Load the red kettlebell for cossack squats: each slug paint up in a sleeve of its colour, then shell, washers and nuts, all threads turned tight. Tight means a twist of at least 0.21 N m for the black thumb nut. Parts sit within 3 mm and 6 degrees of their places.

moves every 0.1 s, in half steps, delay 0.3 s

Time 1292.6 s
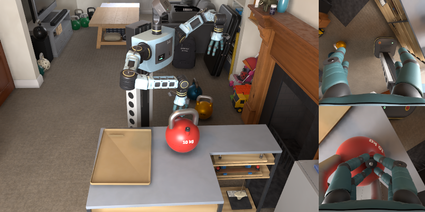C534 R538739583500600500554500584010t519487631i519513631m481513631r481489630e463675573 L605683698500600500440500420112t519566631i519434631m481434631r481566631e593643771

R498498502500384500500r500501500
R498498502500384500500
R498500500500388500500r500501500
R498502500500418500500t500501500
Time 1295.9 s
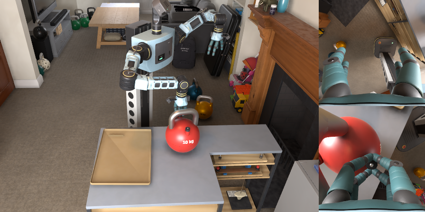C534 R538740583500600500477500597000t520498629i519507631m481505629r481497630e463676573 L605683697500600500440500420112t519566631i519434631m481434631r481566631e593643772

R498500498500552500500t499514491i500469478m500474482r500528480
Rt499514492i500470480m500477485r500525482
R498498502t499516490i500467476m500473481r500528479
Rt499519488i500464472m500471478r500530476
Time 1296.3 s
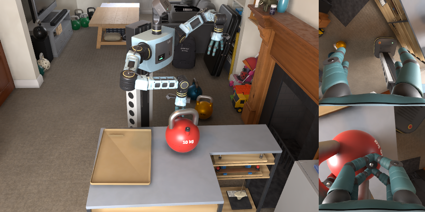C534 R538740583500600500528500596000t520500628i519507632m481504629r481497630e463676573 L605683697500600500440500420112t519566631i519434631m481434631r481566631e593643771

Rt498520487i500462470m500469476r500532474
R498498500500504498500
R498498500500530498500
R498498500500558500500
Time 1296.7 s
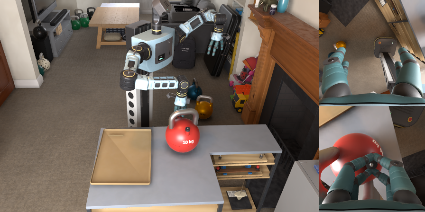C534 R538740583500600500538500592000t520500628i519508632m481504629r481498630e463676573 L605683697500600500440500420112t519566631i519434631m481434631r481566631e593643771

R498500500500580500500
R498500500500586500500
R496500499500566500500t499519488
hold
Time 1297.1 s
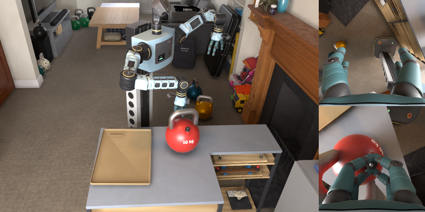C534 R538740583500600500549500587000t520500628i519508632m481504629r481497630e463676573 L605683697500600500440500420112t519566631i519434631m481434631r481566631e593643772

hold
hold
hold
hold
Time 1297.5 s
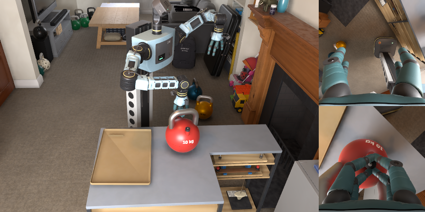C534 R539740583500600500578500563000t519501627i519507632m481506629r481497630e463677573 L606683698500600500440500420112t519566631i519434631m481434631r481566631e593643772

R494500499t499515490i500464473m500469478r500529477
R494498499500498500500t499503498i500479487m500483491r500514490
R494498499500486500500t499489503i500499496m500502499r500495499
R494498499500466500500t499484504i500506498m500509501r500488501
R493498497500434500500i500506499m500508502
R493500497500404500500t499487504r500487503e498492498
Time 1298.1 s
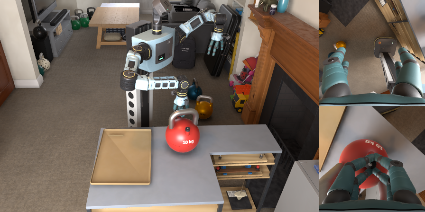C534 R539739584500600500578500562000t520501627i519509632m481507629r481497630e463677573 L606683698500600500440500420112t519566631i519434631m481434631r481566631e593643772

R493500495500384500500t499487504m500503501r500487503
R493500493500374500500t498485504r500488502
R497500496500372500500t499493502r500493501
R498500500500370500500t500501500r500501500
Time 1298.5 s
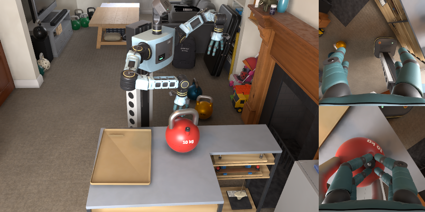C534 R539739584500600500558500582003t520494628i519514631m481514631r481491629e463676573 L606683698500600500440500420112t519566631i519434631m481434631r481566631e593643772

R499498504498372500500t500504500r500504500
R498500502498378500500t500504499
R498502502500412500500
R498504500500448500500
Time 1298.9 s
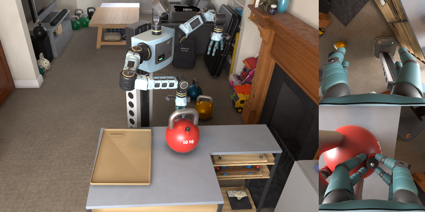C534 R538739583500600500492500600018t518481632i519515631m481515631r481480632e463676573 L605683697500600500439500420112t519566631i519434631m481434631r481566631e593643771

hold
hold
hold
hold
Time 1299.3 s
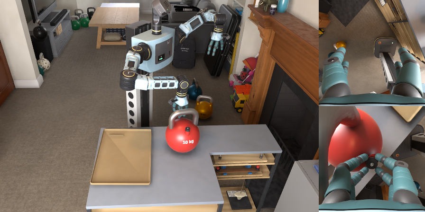C534 R538740583500600500441500581014t518485631i519515631m481515631r481484631e463676573 L605683697500600500440500420112t519566631i519434631m481434631r481566631e593643771

Rt500505500i500495500m500495500r500506500
hold
Rt500505500i500495500m500495500r500506500
Ri500495500m500495500r500506500
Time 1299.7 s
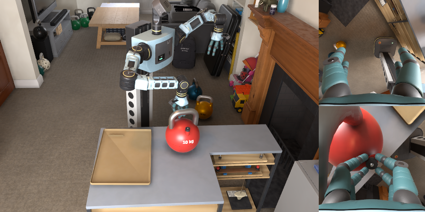C534 R538740583500600500439500579014t518485631i519515631m481515631r481484631e463676573 L605683697500600500440500420112t519566631i519434631m481434631r481566631e593643771

Rt500499500i500495500m500495500r500506500
Ri500495500m500495500
Rt500505498i500494497m500493497r500507497
Rt500516493i500480489m500481489r500520488
